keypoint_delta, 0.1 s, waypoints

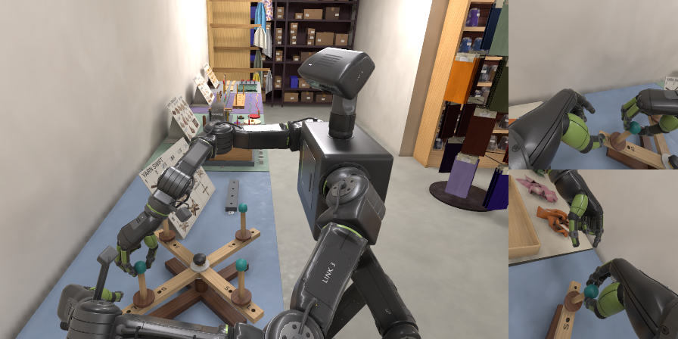R -269 548 619, -3 100 -1, -83 -3 -56, 19, tips 15 29 124, 24 62 126, 7 63 125, -10 43 56, -22 42 51. L -307 525 512, 12 63 76, 99 1 -16, 28, tips 15 -17 124, 15 -77 126, 6 -44 74, -10 -41 66, -21 -39 59. Base. Camera 772, 1 42 91, 100 -1 0

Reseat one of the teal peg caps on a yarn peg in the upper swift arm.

R495501504488500491513501508t506529489i497483494m499487494r500500500l500500500 L499501500497499501506499500t500500500i500500500m500500500r500500500l500500500 B500500500
